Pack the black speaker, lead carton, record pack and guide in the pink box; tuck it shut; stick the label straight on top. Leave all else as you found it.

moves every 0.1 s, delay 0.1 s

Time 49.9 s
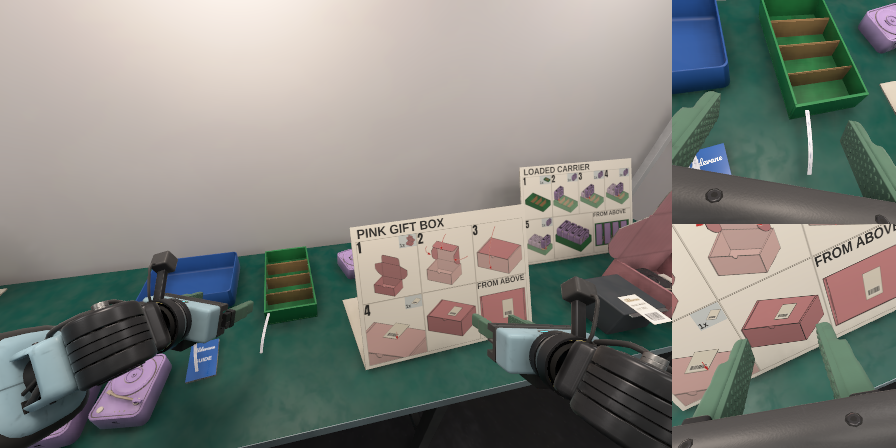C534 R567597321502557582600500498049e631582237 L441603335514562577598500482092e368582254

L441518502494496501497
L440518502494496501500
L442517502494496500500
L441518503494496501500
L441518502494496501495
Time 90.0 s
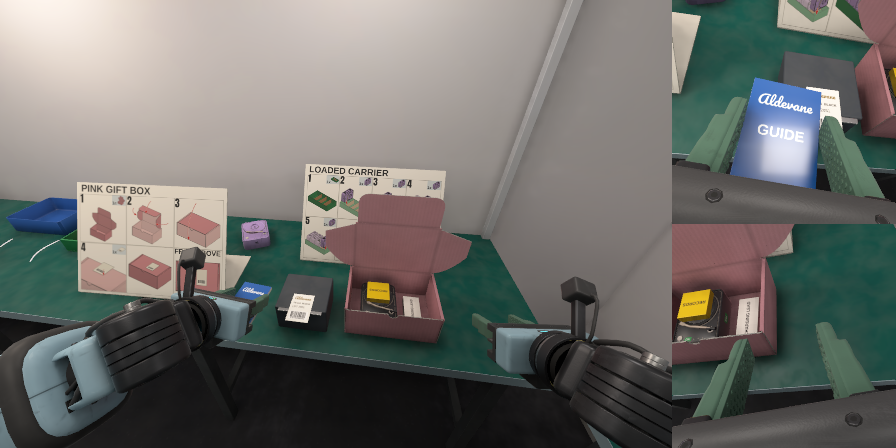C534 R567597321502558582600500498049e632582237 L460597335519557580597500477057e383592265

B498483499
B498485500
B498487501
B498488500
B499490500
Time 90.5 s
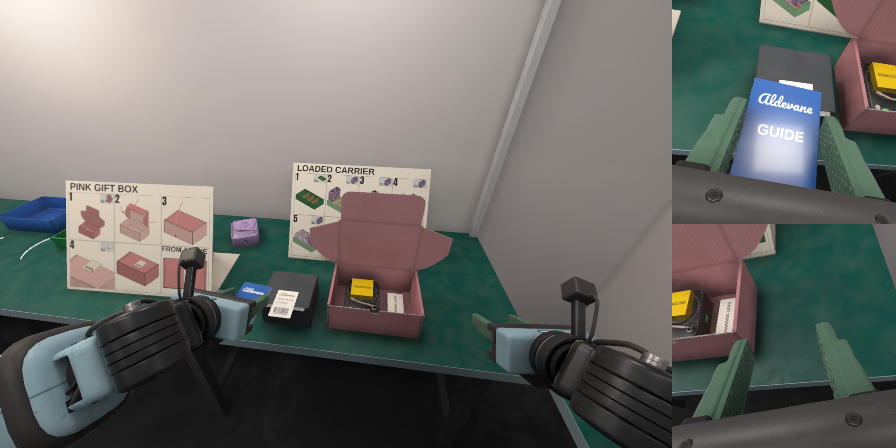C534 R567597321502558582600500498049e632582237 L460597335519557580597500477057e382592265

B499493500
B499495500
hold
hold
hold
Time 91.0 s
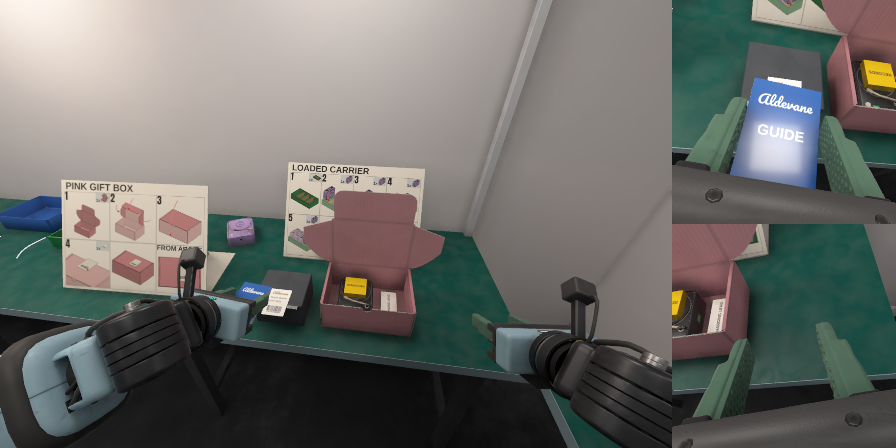C534 R567597321502557582600500498049e631583237 L460597335519557580597500477057e382592266

L511504508
L524507517499499500500
L536510524499497500500
L543512529499497500500
L546514532499497500500
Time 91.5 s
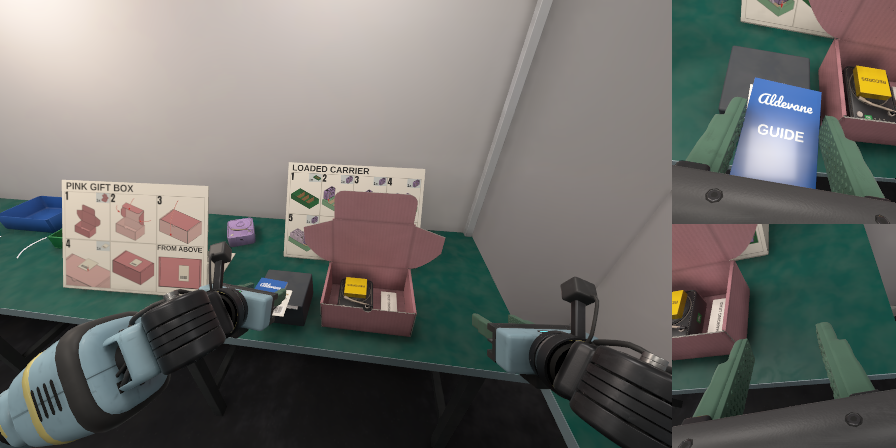C534 R567597321502558582600500498049e631583237 L470600341517558580598500479057e393597273

L547513532499497500500
L548513532499498500500
L548513533499498500500
L546514532499497500500
L544513529499497500500
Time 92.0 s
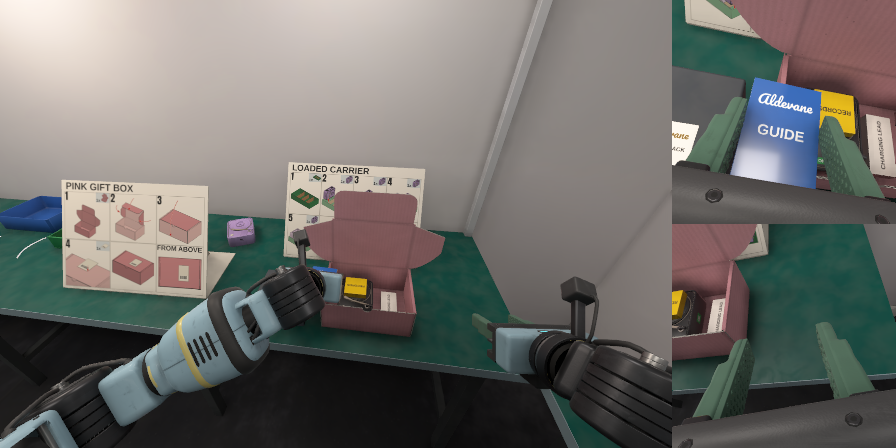C534 R567597321502558582600500498049e631583237 L498608361512561579599500485057e428599287

L536510524
L526507518500499500500
L513504510
hold
hold
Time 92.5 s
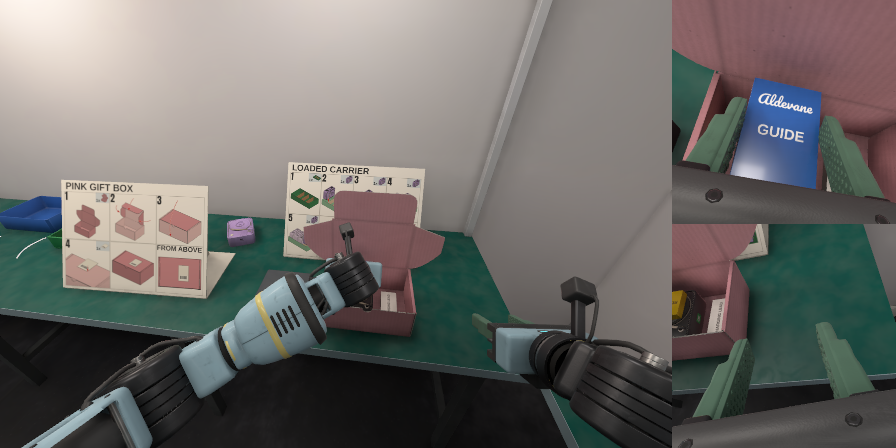C534 R567597321502558582600500498049e631583237 L513612371509561578599500488057e442595290

hold
L502511499
L504521499
L503524500
L501520500
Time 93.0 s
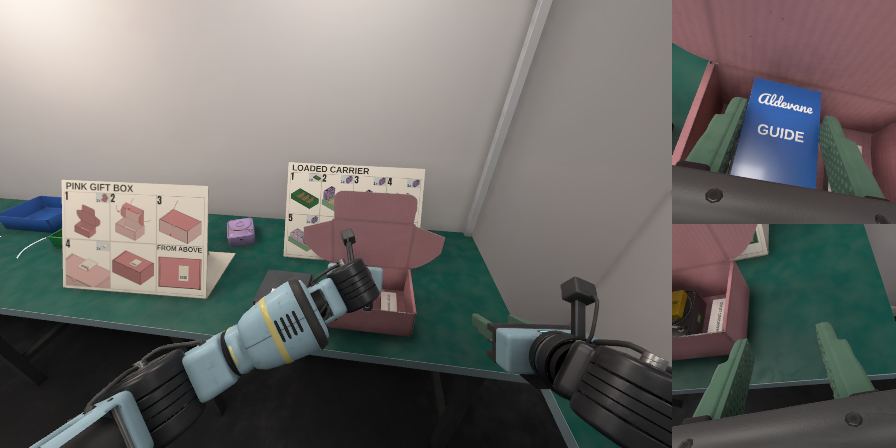C534 R567597321502558582600500498049e631582237 L514618371510561578599500488057e443597288

L500516499
L500512499499500500511
L499507500
L500502500
hold
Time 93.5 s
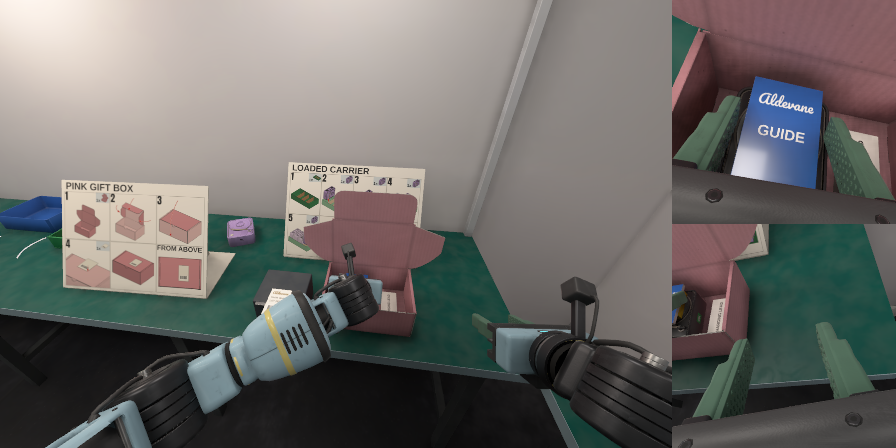C534 R567597321502558582600500498049e631583237 L514625370510562578599500488068e443599287

hold
hold
R499500512500496500505 L500486500
R498499525499492500513 L497472501501501500504
R497499536499488500500 L484465504500508500500
R495499544499485500510 L470465506499515500505e457491506
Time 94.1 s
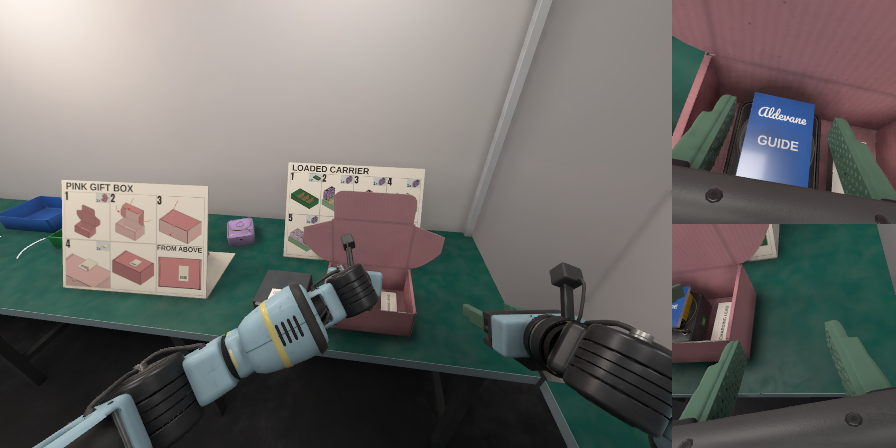C534 R566597331493558581600500509062e630581240 L511615371514562578598500482072e438596290

R494499549498484500500 L459467508500520500500
R495498550498484500508 L454473508500524500505
R495498549499484500500 L452475508500525500500
R496498545499485500504 L455476507499523500503
R497498536499487500500 L463479505499519499500
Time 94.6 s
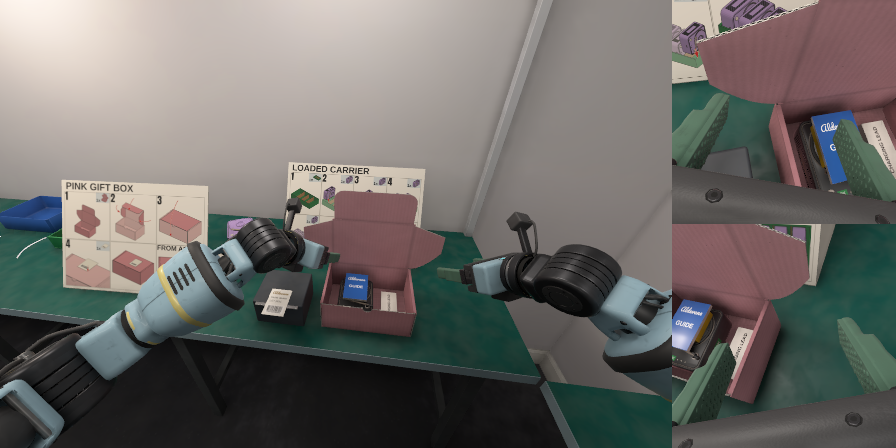C534 R564597358470561573593500538084e623576254 L487599375544562565583501444085e407586289

R498499525500491500500 L473485504500514499500e472479497
R499499514500495500500 L485493502500508500500e483484499
L495497501
hold
hold
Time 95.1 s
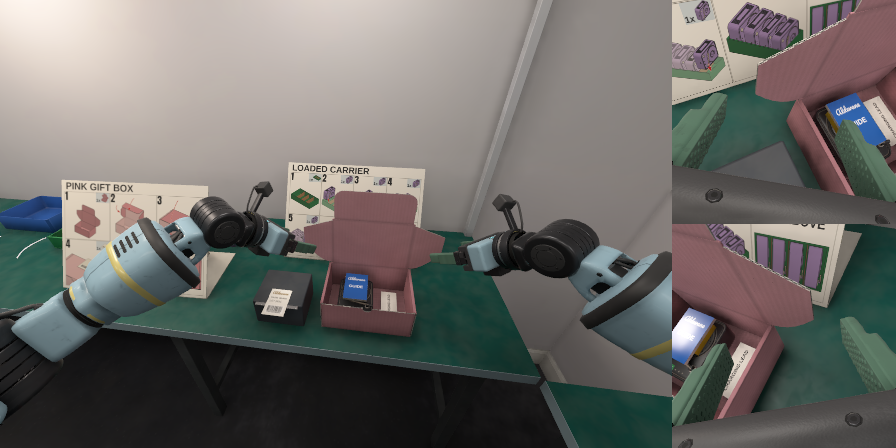C534 R563596365463562570589500546084e620574259 L480595376553562558574500433085e399580289

hold
hold
R494508508 L508506506e506498504
R488516516 L515513512e513496509
R485520520e483501516 L518516515e516495510
R485519521e484494517 L519516514e517494511
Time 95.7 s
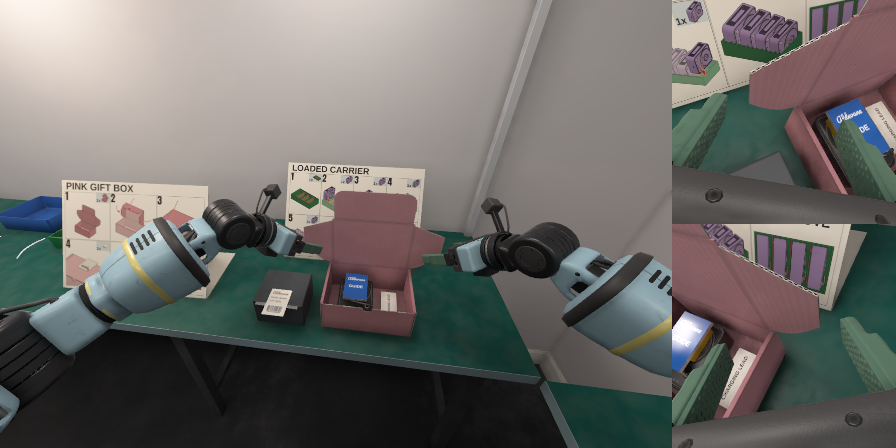C534 R560601369463562570589501546084e616576262 L484599379553562558574500433085e402579291

R485516519e484490517 L518514513e517492510
R486515515e486490515 L516512511e515492509
R492505505e496492506 L509504502e505494504
R497498492 L502498491e493498498
R498492485 L498492485
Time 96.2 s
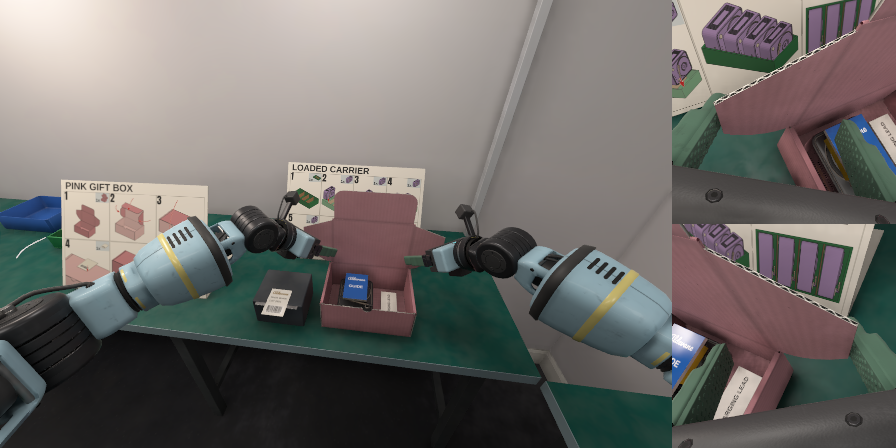C534 R553607375464562570589500546084e611571268 L492604383553562558574500433085e408575295

R497494483 L498494483
R495496483 L501497482
R492498482500500500488 L503499480500500500488
R488500483500505500500 L508500480500496500500
R485502486500511500470 L511501482500489500469
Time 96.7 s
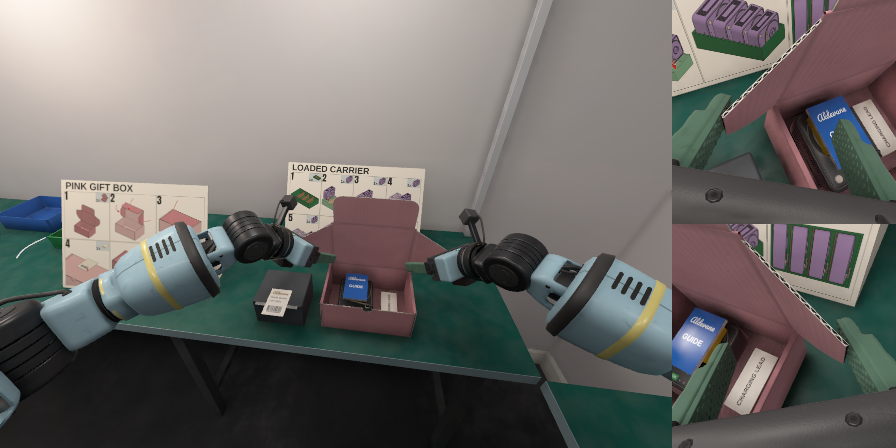C534 R550605365466561571590500543073e615573264 L493602373551562560576500435074e403576292

R486502493499518500500 L512501490500481500500
R490502500499525500467 L510501498500475499466
R492501504500529500500 L509501501500471499500
R493502504501529500471 L508501502500472500472
R497502503501522500500 L505502502501479500500
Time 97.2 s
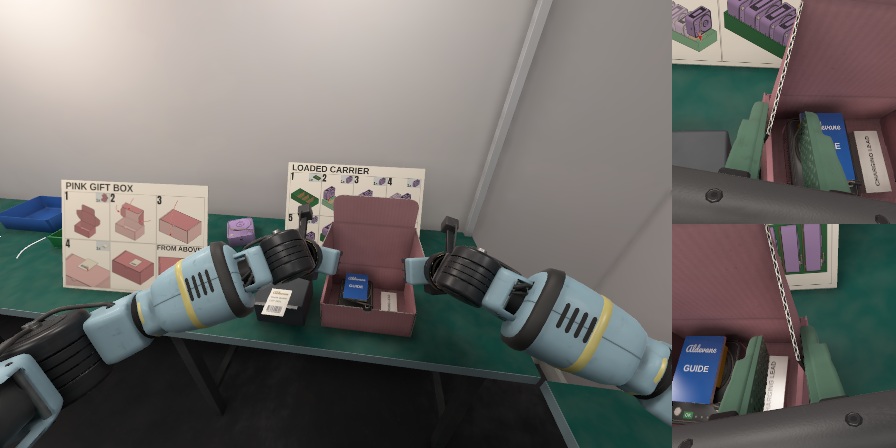C534 R544606364500561579600500499012e603579271 L498603370520562576597499475012e418582295

R501503502501513500488 L500503502502487500488
R500503501501506500500 L499502501501494500500
hold
hold
hold
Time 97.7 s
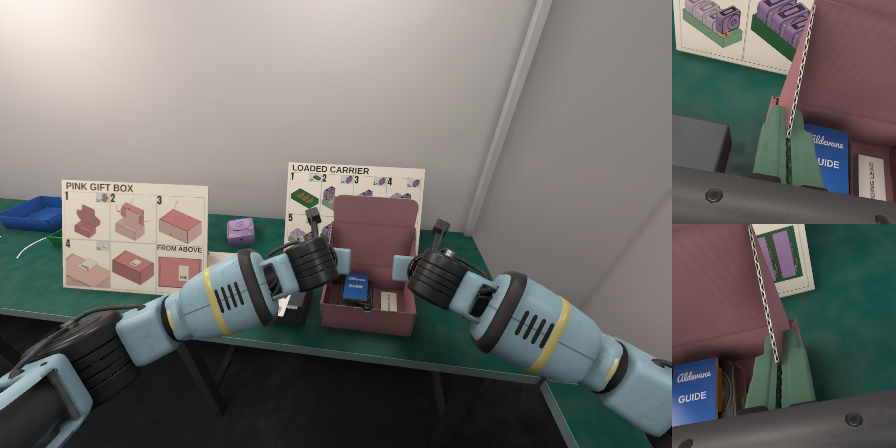C534 R545606365511560579599499486001e599581273 L497603371511560579599500487001e422583296

R499507497507499500500 L500506496507500500500
R498511493515499499500 L499510492515500499500
R499513490518500498500 L499512490518500498500
R499513491517500498500 L499512491517500498500
R499513492517499499500 L500512492517501498500
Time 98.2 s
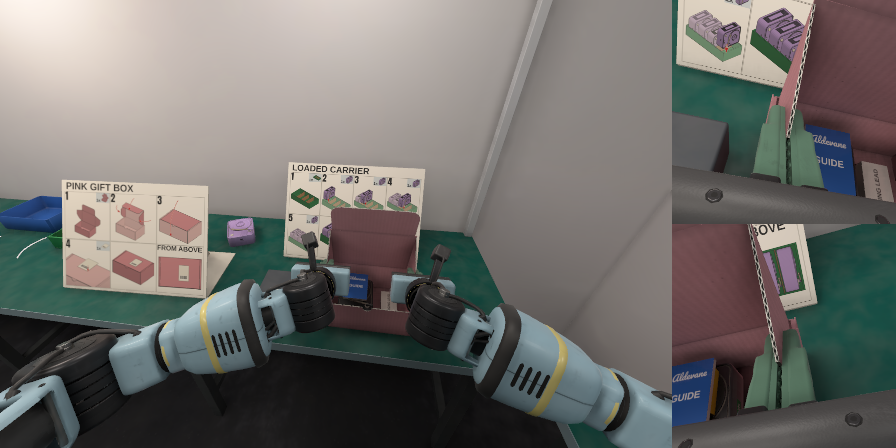C534 R544610361513537592599499486001e601589266 L497607367511537592599499488001e418592290

R499514492517499499500 L500512493517501499500
R499514493517500498500 L500513493517500499500
R499515493516500498500 L499513494516500498500
R499515494517500498500 L499514495517500498500
R499515494516500499500 L500512496515500499500
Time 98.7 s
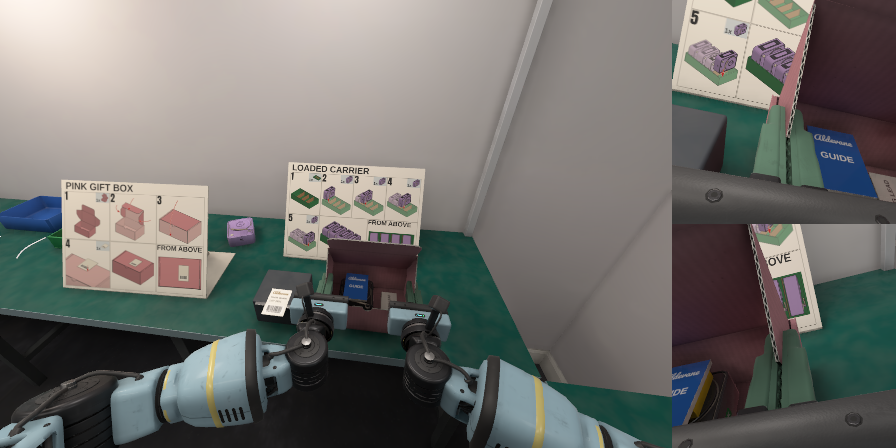C534 R544617358513503599599500487001e598600259 L496614364513503599599499487001e418602282

R499510495509500499500 L501507497509500500500
L501503499
hold
R500506499499499501500 L501502500499500501500
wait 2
R500500500500500500500
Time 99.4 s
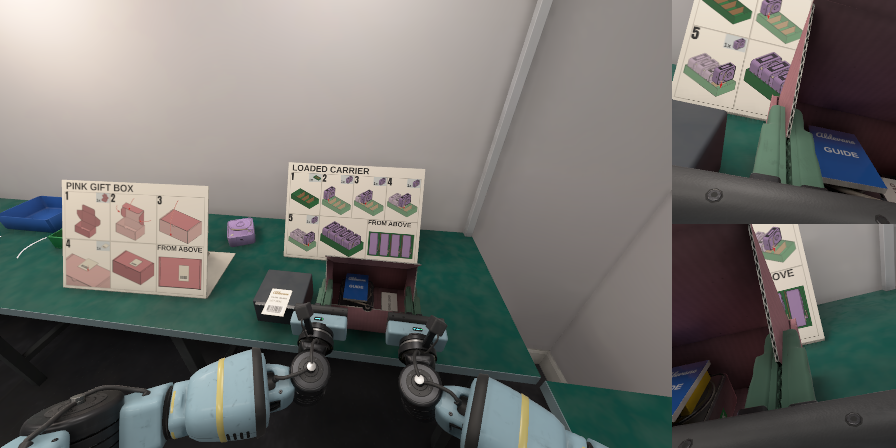C534 R544618357513494599599500487001e597602258 L496616363512494599599499488001e419604280

hold
hold
hold
R500500500500500500500
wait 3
R500500500500500500512
hold
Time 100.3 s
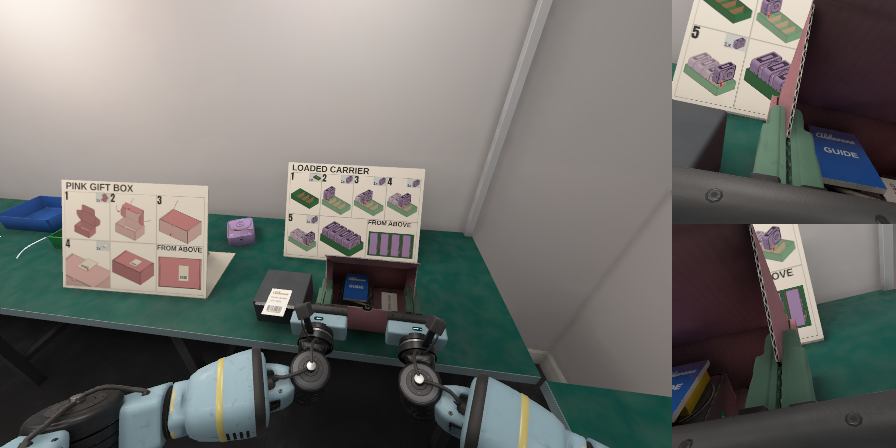C534 R544618357514494599599499486002e596602258 L496616363512495599599499488001e419604280

hold
R501502497
R500505492500499501500
R498505483
R496505471499499501497
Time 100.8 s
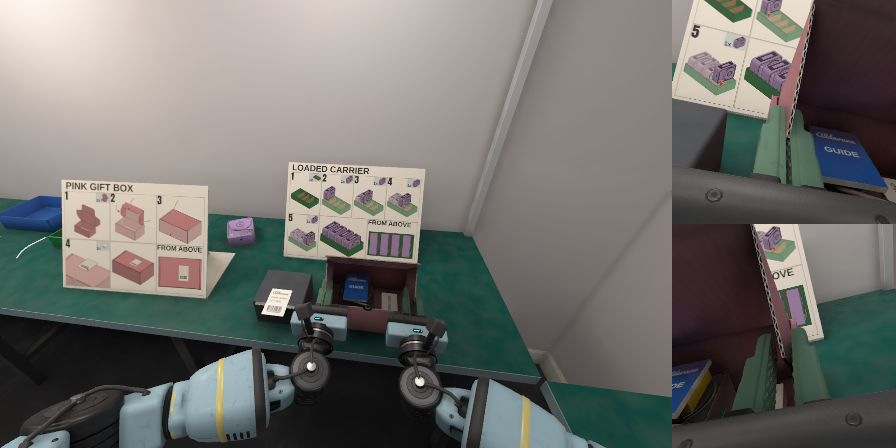C534 R544618356513494599599500487013e597603258 L496616363512495599599499488001e419604280

R492494465495499501500
R488477467490498501500
R485459473487497501500e513486505
R484451477485496501490e508480514
R483448483484496501500e501478521
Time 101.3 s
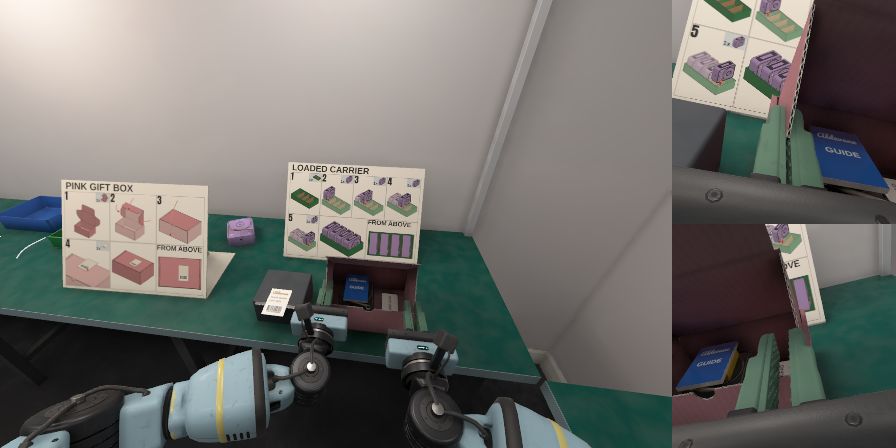C534 R538606339509510599600500491003e604599256 L497616363513495599599499487001e419604280

R482448489484496501500e492476528
R481449503485496501500
R481453520487495501500
R483465530489496501500
R486480533491497500500
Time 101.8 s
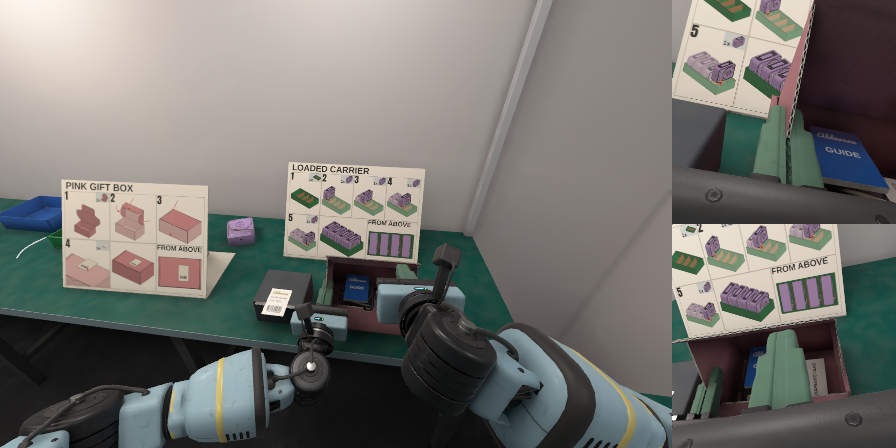C534 R529581339502535594600500498000e599587269 L497616363513495599599500487001e419604280

R490502525494498500500
R495522512497499501500
R498534504
R499535501499500500500
R498534496498500500500
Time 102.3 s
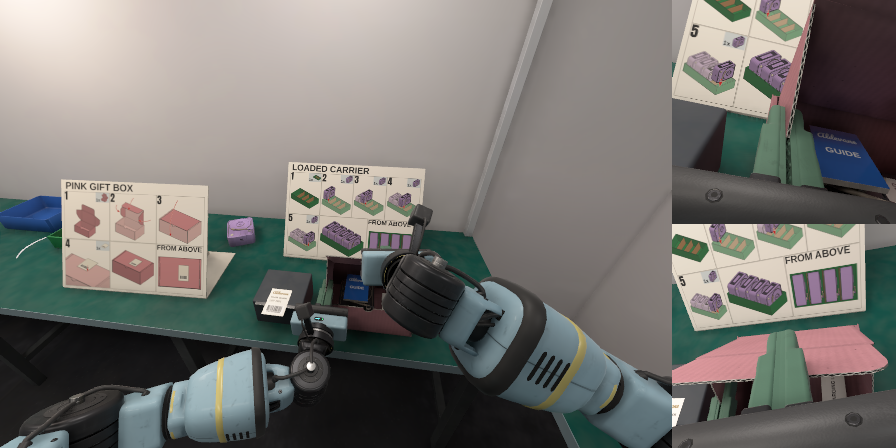C534 R524587350499544590600500501000e593587272 L496616363513495599599500487001e419604280

R498530490
R499528491501500500500
R500527497504500500500
R501525504507500500500
R502522508510500500500 L500499501500500500512
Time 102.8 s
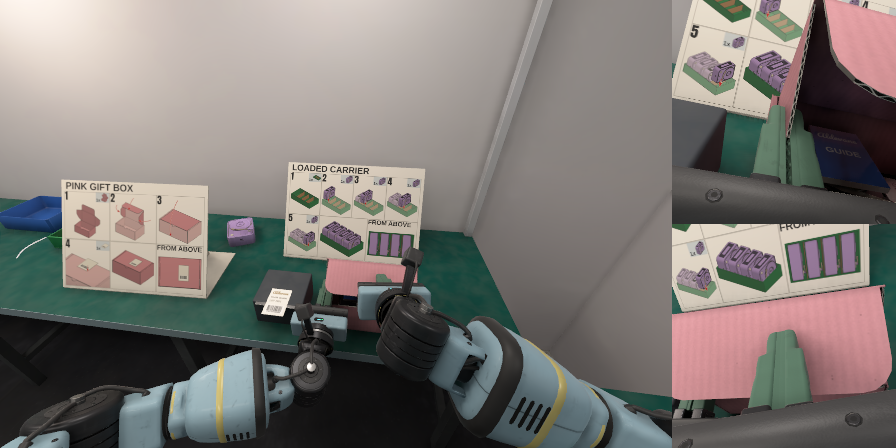C534 R523600347499543590600501501000e594593268 L497616363513494599599500487001e419604280

R502515506508500500500
R501507503504500500500 L500500500
hold
hold
L500501498
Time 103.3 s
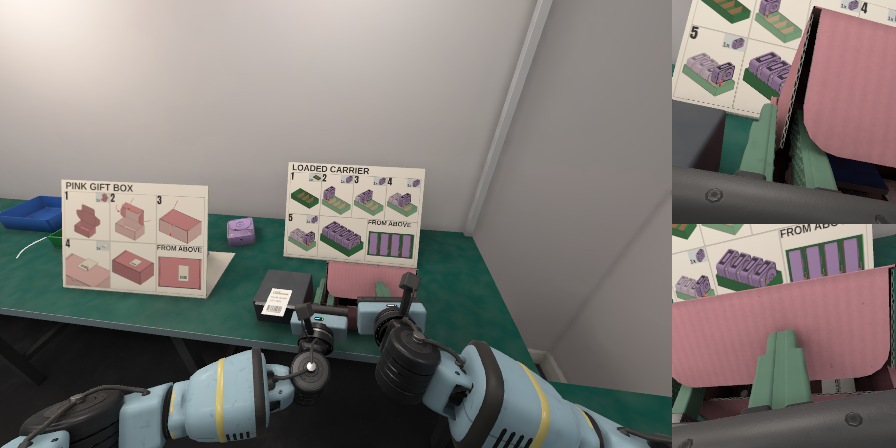C534 R523607349498532595600500502000e594597265 L497616363513494599599499487013e419604280

L499501494
L497501484499500501500
L496500472499500501496
L491491471494503501500
L485477477485508503500
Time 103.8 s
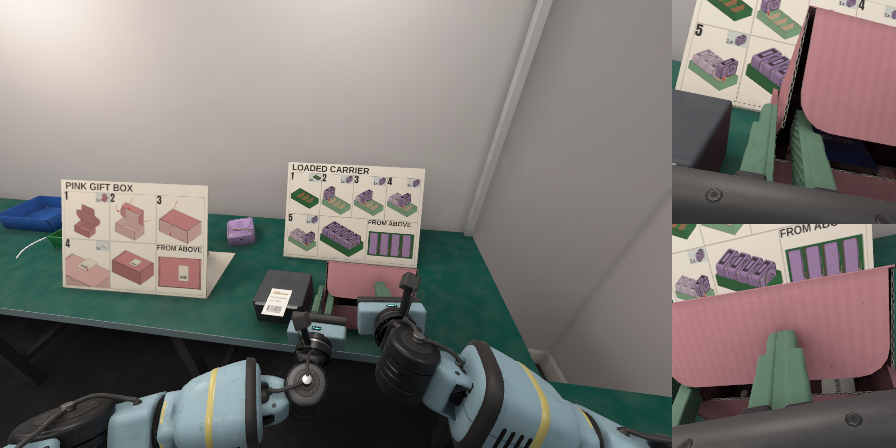C534 R523607349498533595600500502000e594597265 L495616355513496599599500487008e415606277

L482467485481511505492
L485466490480512506500e463468506
L488468494480511506500
L496469502481511506500
L506471511482511507500
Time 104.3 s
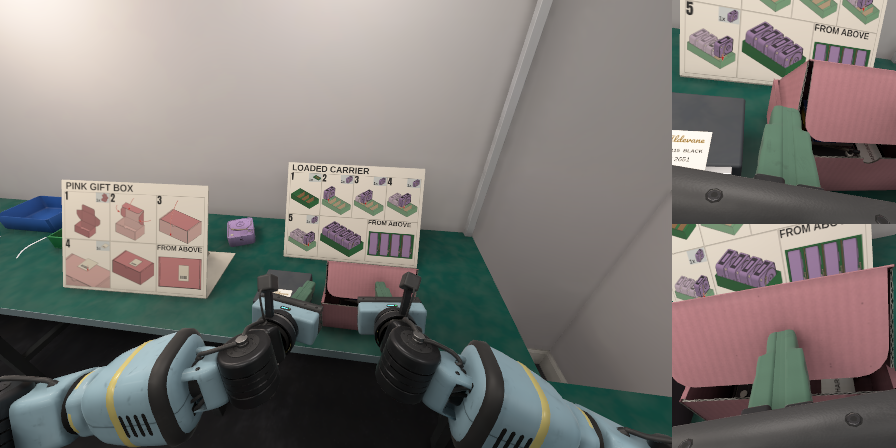C534 R524607349499532595600500501000e594597265 L487599347531533589594501467000e394587282

L514472517481512508500
L522473524480512509500
L528479528481512509500
L529494527486510507500
L527511523490507505500
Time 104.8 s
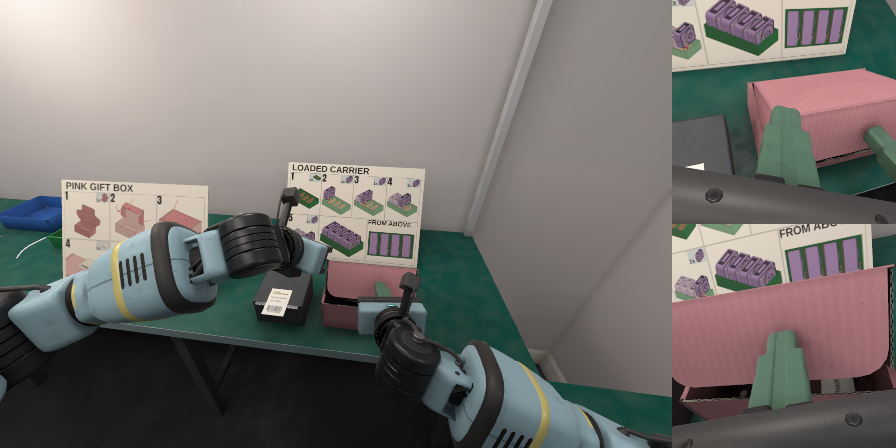C534 R523607349498532595600500501000e594597265 L498585359541565564584501446000e407567297

L524522521493505504500
L521523518496504503500
L513521507497502502500
L505516497
L501510495500500501500
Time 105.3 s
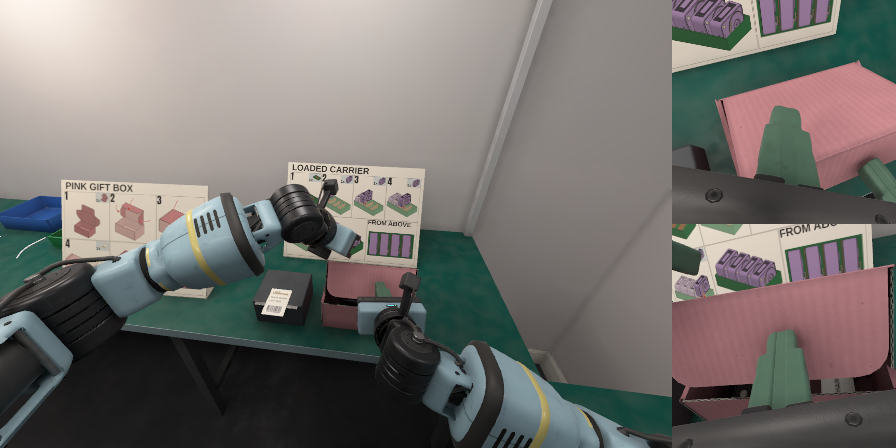C534 R523607349498533595600500501000e594597264 L509596367541574553580500439000e419568300

L500504498
hold
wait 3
L499500500
hold
hold
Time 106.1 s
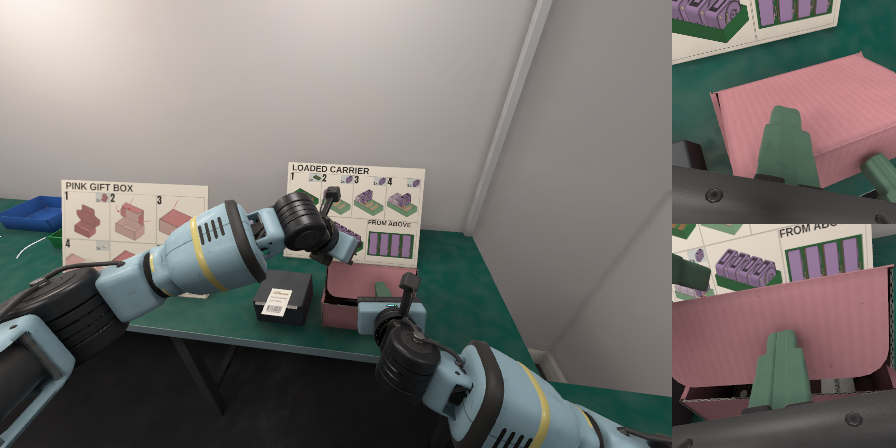C534 R523607349499533595600500501000e594597265 L509597366540574553580500439000e419569300

hold
R502508499506501500500 L501504497
R503514498512501500500 L501507493
R503514501514500500500 L501506493
R502509505515500500500 L500504496
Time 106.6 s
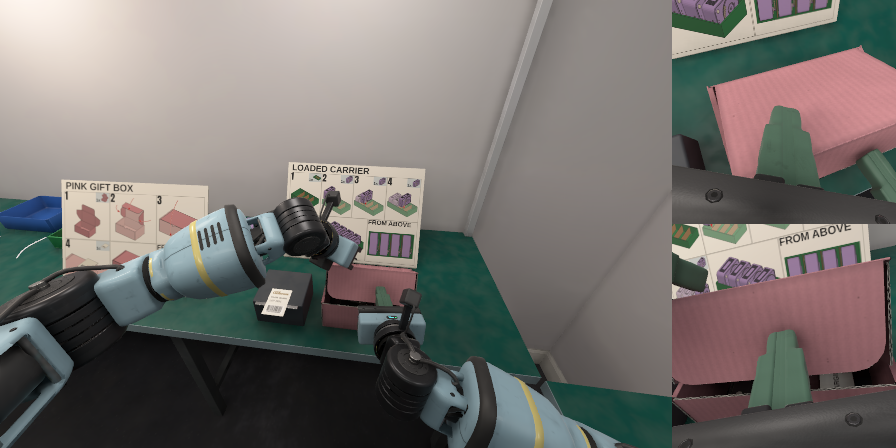C534 R524611349499519598600500501000e594602261 L509599364540574553580500439000e418570300

R502507507515500500500 L500503498
R501506507514500500500 L500503498
R501505505513500500500 L500503497
R501504504512500500500 L500503497
R500504501509500500500 L500503497
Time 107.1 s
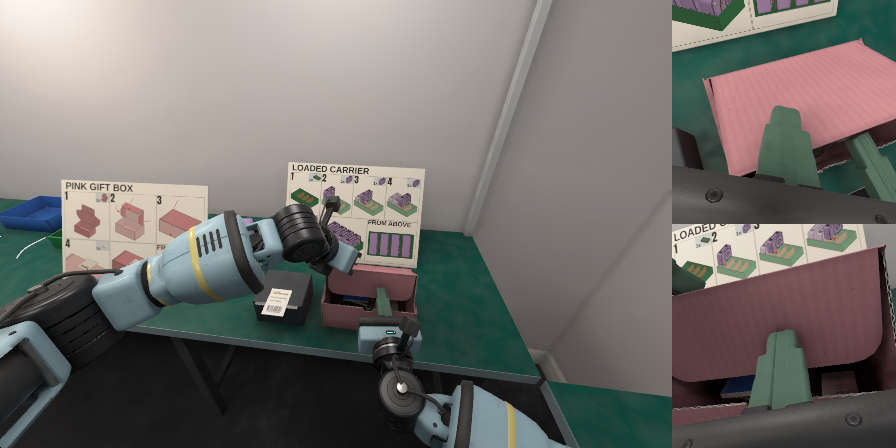C534 R525613352499495600600500501000e591606258 L509601362540574553580500439000e418571299

R499504499505500500500 L499505496
R499505497502500500500 L499507495
R499506496 L499507494
R500505495 L499507494
R500504495 L499508495
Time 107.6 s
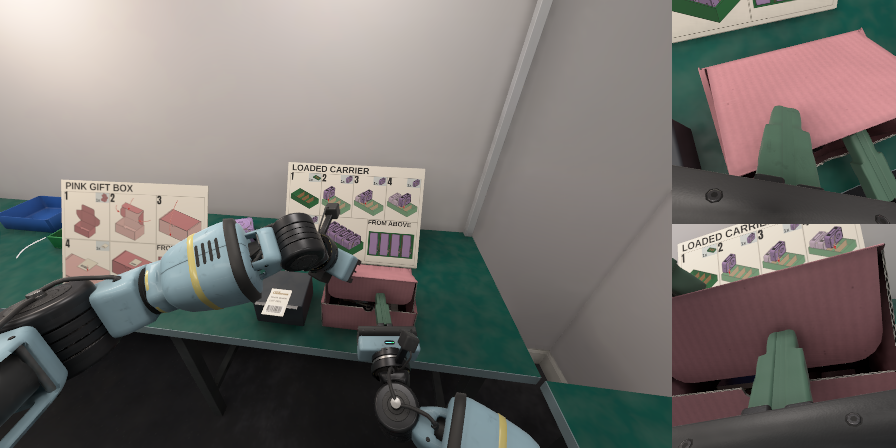C534 R524617350499488599600500501000e590608256 L509604360540574554580500439000e416573298

R499504495498500500500 L499508495
R499504494496500500500 L499507495
R498501490496500500500 L500507495
R498499486495500500500 L500507496
R500496480493500500500 L500507496
